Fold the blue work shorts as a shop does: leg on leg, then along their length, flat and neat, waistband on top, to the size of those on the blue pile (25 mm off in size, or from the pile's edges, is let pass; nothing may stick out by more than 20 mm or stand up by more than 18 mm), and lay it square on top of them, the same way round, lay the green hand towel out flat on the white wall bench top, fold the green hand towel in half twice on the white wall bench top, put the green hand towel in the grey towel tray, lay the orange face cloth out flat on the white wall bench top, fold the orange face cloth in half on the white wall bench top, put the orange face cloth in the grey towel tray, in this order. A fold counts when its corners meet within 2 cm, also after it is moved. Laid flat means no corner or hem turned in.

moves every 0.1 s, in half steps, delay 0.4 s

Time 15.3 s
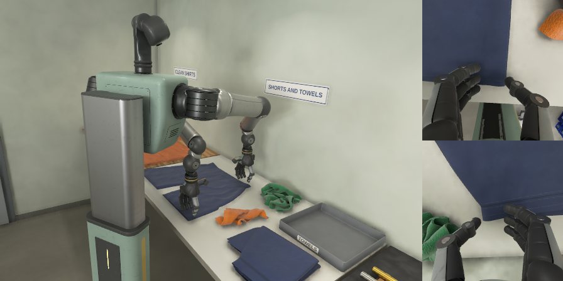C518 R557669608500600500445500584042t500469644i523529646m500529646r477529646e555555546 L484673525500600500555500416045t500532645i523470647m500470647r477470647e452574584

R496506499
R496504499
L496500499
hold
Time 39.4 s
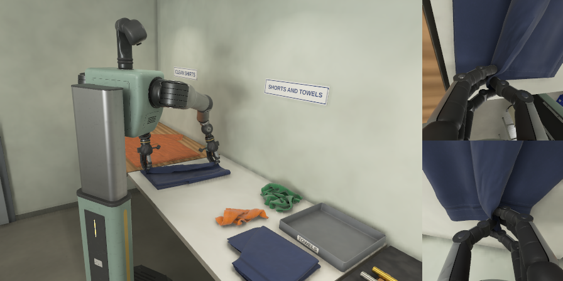C518 R517671669528596493446522582000t500498641i523504644m500516648r477496642e493564610 L412671635512598482553478418000t500504642i523498644m500486648r477504641e346557667

R504494495 L502492494
R505490493 L505484491
R505488491502500501500 L506478489502500501500
R506486489 L507472486
R509484488502500501500 L511468481502500501500
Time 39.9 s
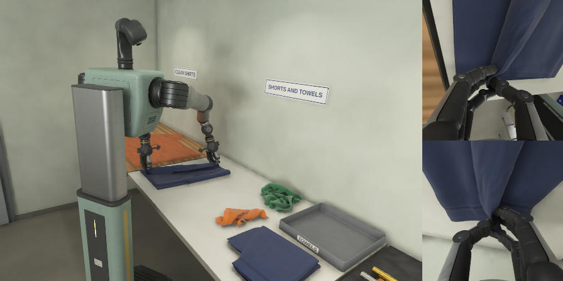C518 R517672669528596493446522582000t500498641i523504644m500516648r477496642e494564610 L412671635511598482553479418000t500504642i523498644m500486648r477504641e346557667

R509480486504500501500 L514462478504500501500
R509478486504500501500 L517458476503500503500
R510478484504500501500 L521454471503498503500e538472505
R511478483503500503500 L522454470504498501500t500483490
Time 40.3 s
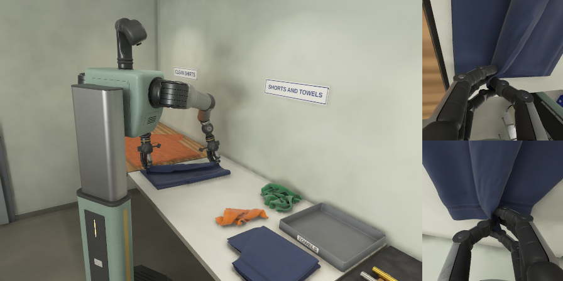C518 R517670668528596494446521582000t500498641i523503644m500516648r477496642e497562609 L414667633511598483553479418000t500504642i523499644m500486648r477504641e347555667

R509476482505500504500 L522456468504500501500
R509476482505500504500 L520458467503500503500
R509476480503500503500 L521458465503500503500
R509476480503500503500 L523458466503500503500
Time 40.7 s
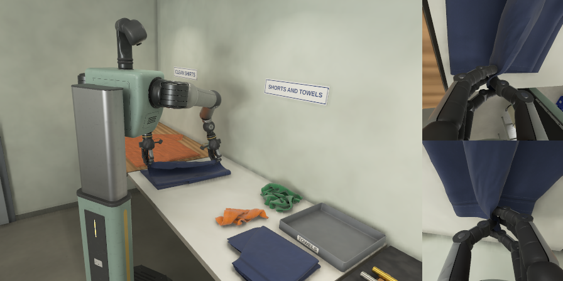C518 R519666666527596496446518582000t500499641i523503644m500516648r477496642e505557606 L417658629510598485554482418000t500503642i523499644m500486648r477504641e353551668

R509478480503500503500 L524460464505500504500
R512478479503500503500 L524460462
R512480479502500505500 L524466462504500501500
R510482478502500505500 L523468459503500503500
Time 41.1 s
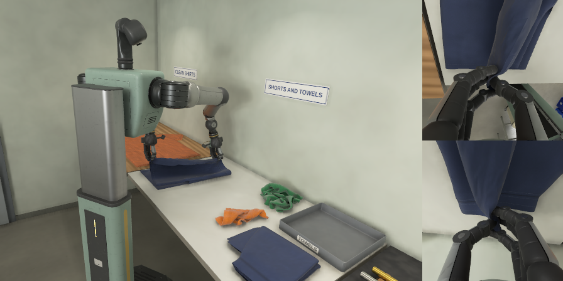C518 R521660662524597500446514583000t500499641i523503644m500516648r477496642e516551600 L422648621508599488555486418000t500503642i523499644m500485648r477504641e365544668

R510484478503500503500 L525472460503502503500
R510484478503500503500 L525476460504502501500
R511486476503500503500 L525478460506500502500
R511488476502500505500i500494497e521486478 L526480458
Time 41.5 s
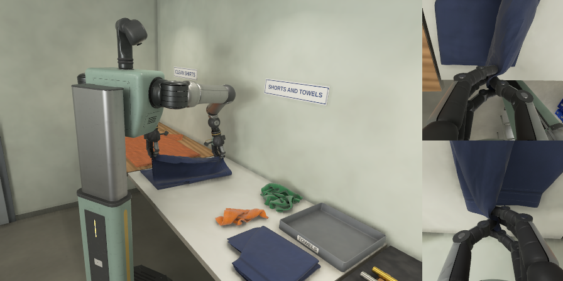C518 R524657658522598502446511583000t500499641i523502644m500516648r477496642e522548595 L427641614506599491555489417000t500503642i523499644m500485648r477504641e374541667

R513488477502500505500 L524482458503500503500e558480474
R513488477503500503500 L524484458503500503500e564468464
R511492476503500503500 L526486458504500501500e561462460
R510492478503500503500 L522488461504500501500e551472465
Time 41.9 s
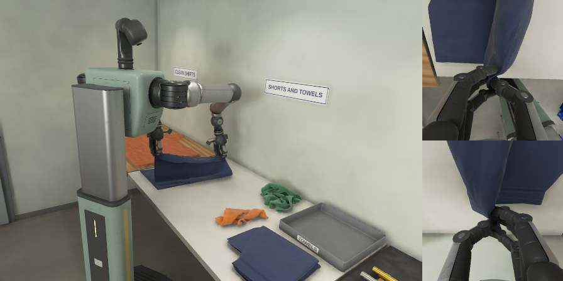C518 R527654653518598504446507584000t500499641i523502644m500516648r477496642e529544588 L433635605504600495555494417000t500503642i523499644m500485648r477504641e392536661

R509492482501500503500 L519490466
R507492486501500503500 L515492471502500501500
R504494489501500503500 L510494478502500501500
R504496489 L509496482502500501500
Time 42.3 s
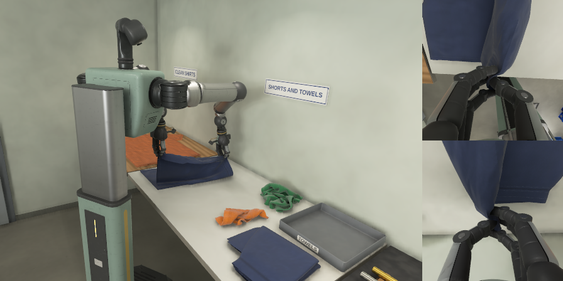C518 R530652648515599507445503584000t500499641i523502644m500517648r477496642e535543581 L439632596502600498555497417000t500503642i523499644m500485648r477504641e406529653

R501498492 L507498486
R500498494 L503498491
R499498496500500500500
hold
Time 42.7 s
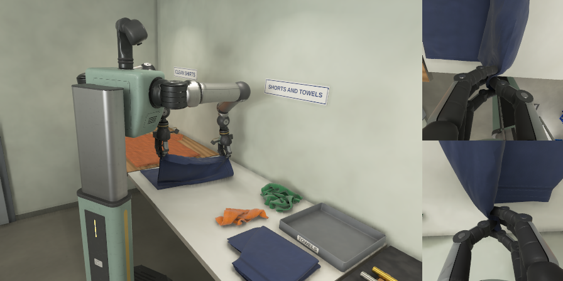C518 R531651646513599508445501584000t500499641i523501644m500517648r477496641e537542578 L443631591501600499555499417000t500503642i523499644m500485648r477504641e411529649

hold
hold
hold
R496496501 L496498499
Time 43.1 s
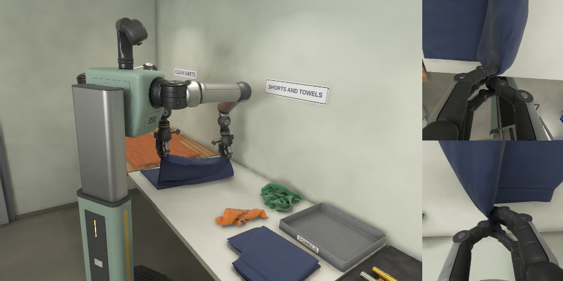C518 R532651644513599508445501584000t500499641i523501644m500517648r477496641e537542577 L444631589500600500555499416000t500503642i523499644m500485648r477504641e413529647

L496498501
hold
hold
hold
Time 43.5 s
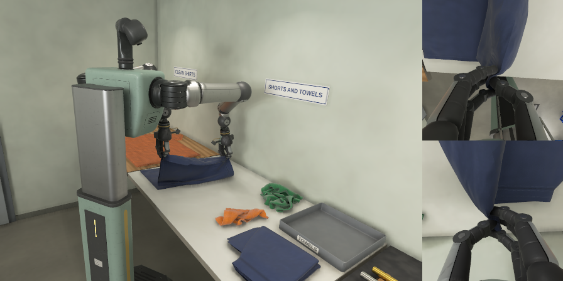C518 R532651644513599508445501584000t500499641i523501644m500517648r477496641e537542577 L444631589500600500555499416000t500503642i523499644m500485648r477504641e413529647

hold
hold
hold
hold
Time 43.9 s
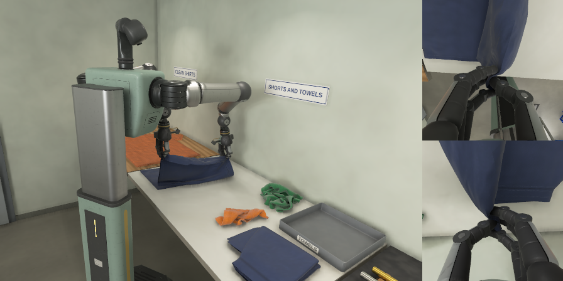C518 R532651645513599508445501584000t500499641i523501644m500517648r477496641e537542577 L444631589500600499555499416000t500503642i523499644m500485648r477504641e412529648

hold
hold
hold
L497496497
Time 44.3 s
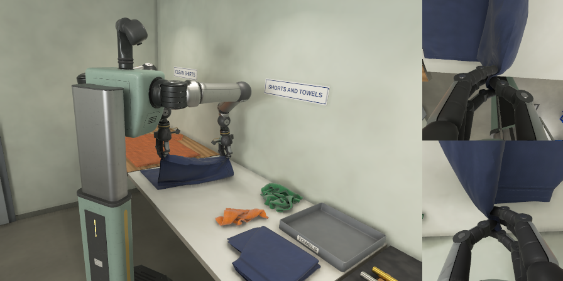C518 R532651645513599508445501584000t500499641i523501644m500517648r477496641e537542577 L444631589500600500555499416000t500503642i523499644m500485648r477504641e412529648

R499496497 L498490495
R499494496502500501500 L498484493502500501500
R500494494 L500480494
R503494492 L501476492e500478494
R500492494 L501472492e499468491
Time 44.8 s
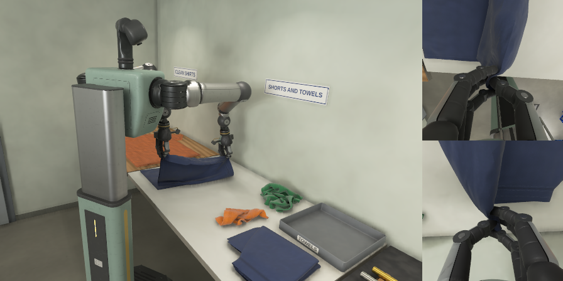C518 R532651645513599508445501584000t500499641i523501644m500517648r477496641e537542577 L444630589500600499555499417000t500503642i523499644m500485648r477504641e413528647

R500492494 L501472492e496460492
R500492494 L499474491e497466490
R502492494 L499476491e499476491
R502492494 L501478492e498484495
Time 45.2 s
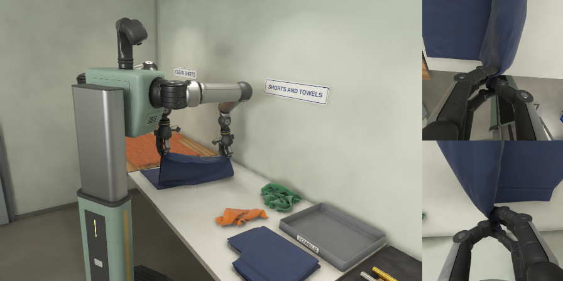C518 R533650644513599509446500584000t500499641i523501644m500517648r477496641e538542575 L445627588500600500555500417000t500503642i523499644m500485648r477504641e413525646

L499482496
R499496497 L499488497
L497494497
hold
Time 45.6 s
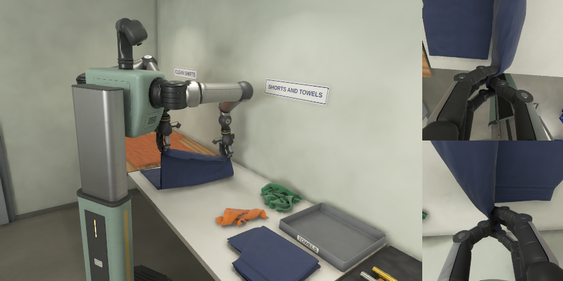C518 R533649643513599508445500584000t500499641i523501644m500517648r477496641e539541574 L445621586500600500555500417000t500503642i523499644m500485648r477504641e413518644

hold
L496498499
hold
hold
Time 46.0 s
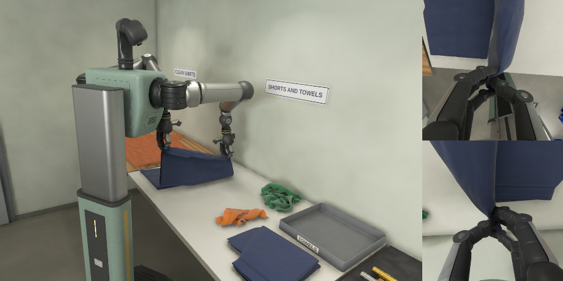C518 R534648642513599508446500584000t500499641i523501644m500517648r477496641e539541574 L446619585500600500555500417000t500503642i523499644m500485648r477504641e413517643

R498498499
hold
hold
hold
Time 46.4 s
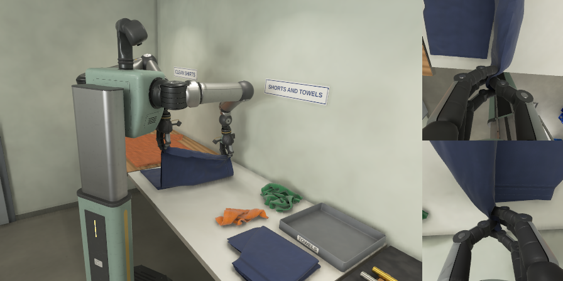C518 R534648642513599508445500584000t500499641i523501644m500517648r477496641e539541574 L446619585500600500555500417000t500503642i523499644m500485648r477504641e413517643

hold
hold
hold
hold
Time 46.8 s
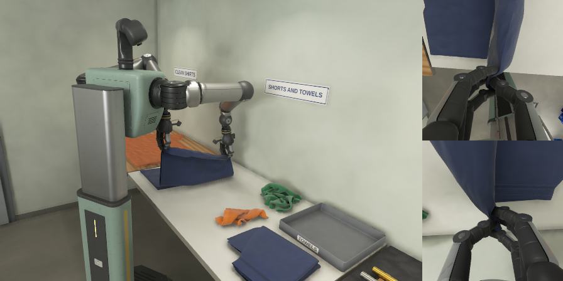C518 R534648642513599508445500584000t500499641i523501644m500517648r477496641e539541574 L446619585500600500555500417000t500503642i523499644m500485648r477504641e413517643

L496500499
R498500499 L496504501
R497502501 L493508502498502499500
R496504501498498499500 L493510502
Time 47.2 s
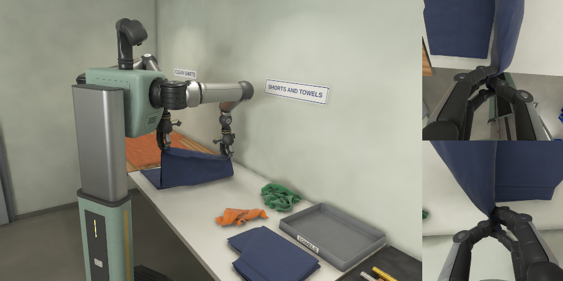C518 R534648642513599508445500584000t500499641i523501644m500517648r477496641e539541574 L446619585500600500555500417000t500503642i523499644m500485648r477504641e413517643

R495504502 L492512504
R497504503498500499500 L492516505499500497500
R495504502 L488516509
R492504504499500497500 L487516512498500499500
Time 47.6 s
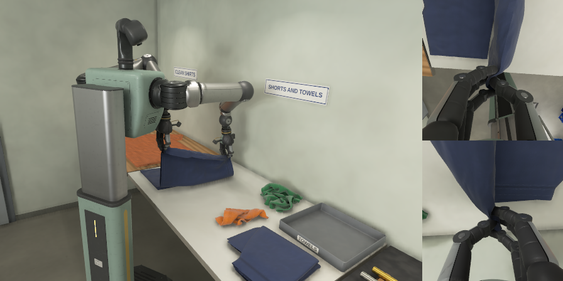C518 R534649642513599508445500584000t500499641i523501644m500517648r477496641e539541574 L445620586500600500554500416000t500503642i523499644m500485648r477504641e413518644

R493504508 L487514512496500499500
R493504508498500499500 L486514514
R490504509496500499500 L485512518499500497500
R490504509 L483512517
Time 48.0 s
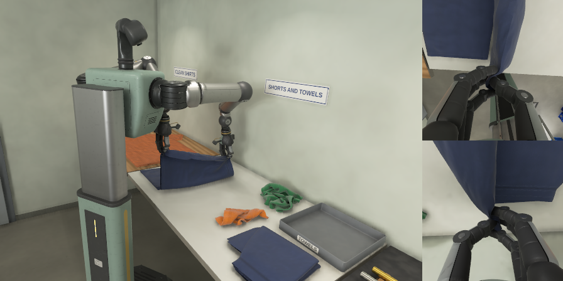C518 R533650643513599507445501584000t500499641i523501644m500517648r477496641e538542576 L444624587501600499554499416000t500503642i523499644m500485648r477504641e412520646

R491504507499500497500 L483512517499500497500
R491504507 L486514516
R490504509499498497500 L486514516498500499500
R492504510499500497500 L485514518
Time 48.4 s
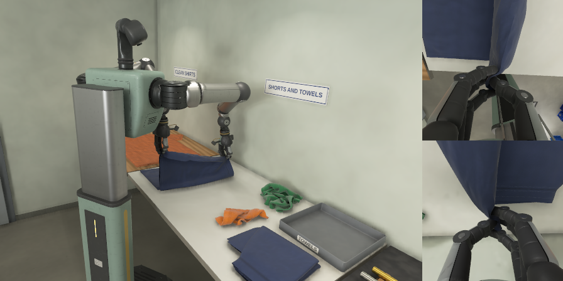C518 R532652645514599505445503583000t500499641i523501644m500517648r477496641e535543580 L441627591502600497555496416000t500503642i523499644m500485648r477504641e407523650

R491504507499500497500 L482514519498500499500
R490504509499500497500 L483514517499500497500
R490504509499500497500 L485514518499500497500
R491502507499500497500 L485514518
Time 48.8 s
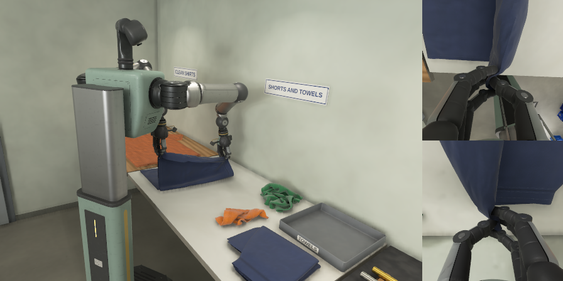C518 R530653647515599504445505583000t500499641i523501644m500517648r477496641e534544582 L439630595502600496554495416000t500503642i523499644m500485648r477504641e403525653

R493502508 L486514516499500497500
R493502508499500497500 L486512514
R493502508 L486510514498500499500
R494502504 L490508511498500499500
